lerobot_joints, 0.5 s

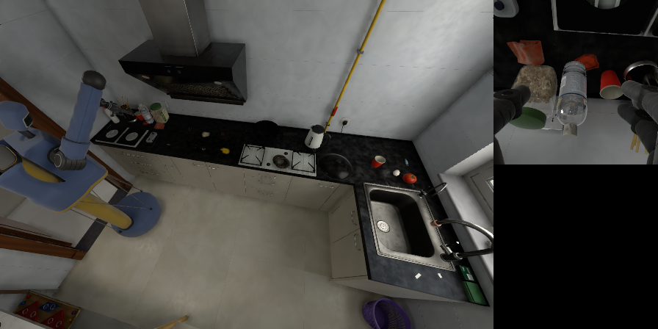R joints 130 5 -114 118 -57 -5 94, 687 170 1089, 50 15 -85, -31 95 -1, 110, tips 0 -67 177, 15 65 178, -15 65 178. Torso joints 657. Base. Camera 111 -1653 2133, 49 33 -81, 51 -86 -4
{"j1.pos": 130.1, "j2.pos": 5.2, "j3.pos": -114.4, "j4.pos": 118.5, "j5.pos": -56.7, "j6.pos": -5.4, "j7.pos": 94.3, "grip.pos": 72, "thumb_x.pos": 0.0, "thumb_y.pos": -67.1, "thumb_z.pos": 176.8, "index_x.pos": 15.2, "index_y.pos": 65.4, "index_z.pos": 177.9, "middle_x.pos": -15.2, "middle_y.pos": 65.4, "middle_z.pos": 177.9, "t1.pos": 657.0, "forward.pos": 0.0, "left.pos": 0.0, "turn_left.pos": 0.0}

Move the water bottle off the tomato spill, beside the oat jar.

{"j1.pos": 128.9, "j2.pos": 5.1, "j3.pos": -114.9, "j4.pos": 113.6, "j5.pos": -55.8, "j6.pos": -2.0, "j7.pos": 90.1, "grip.pos": 58, "thumb_x.pos": 0.0, "thumb_y.pos": -52.1, "thumb_z.pos": 176.8, "index_x.pos": 15.2, "index_y.pos": 53.4, "index_z.pos": 177.9, "middle_x.pos": -15.2, "middle_y.pos": 53.4, "middle_z.pos": 177.9, "t1.pos": 658.1, "forward.pos": 0.0, "left.pos": 0.0, "turn_left.pos": 0.0}
